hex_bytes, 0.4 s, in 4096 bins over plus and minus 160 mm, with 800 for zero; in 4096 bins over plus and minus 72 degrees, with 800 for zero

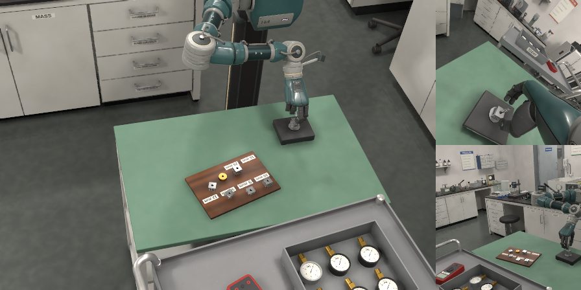R 350 1452 1424, 1 100 0, 23 0 -97, 38, tips 14 20 124, 24 73 125, 7 74 125, -10 40 59, -21 40 54. Base. Camera 2351, 4 75 66, 100 -5 0

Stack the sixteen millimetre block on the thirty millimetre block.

51F9A66017FE80886B90A80080080080180C8018008008008017FC80D7FB7FF811800800800
